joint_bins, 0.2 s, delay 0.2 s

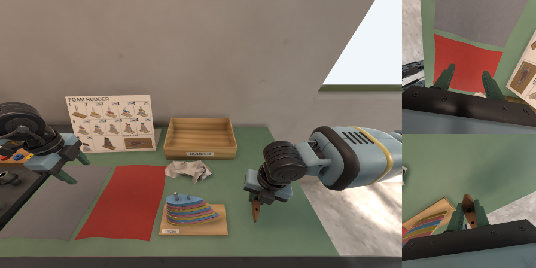R joints 114 48 -109 133 82 -76 104, 336 -183 128, -1 0 -100, -32 -95 0, 23. L joints 134 77 -117 117 -87 84 -52, 399 402 196, 1 -1 -100, 100 0 1, 59. Torso joints 464. Base. Head 0 43. Camera 160 0 587, 73 0 -68, 0 -100 0

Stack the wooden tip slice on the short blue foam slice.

133 122 132 125 137 125 101 51 128 128 128 128 128 128 128 138 128 128 128 128 128 128
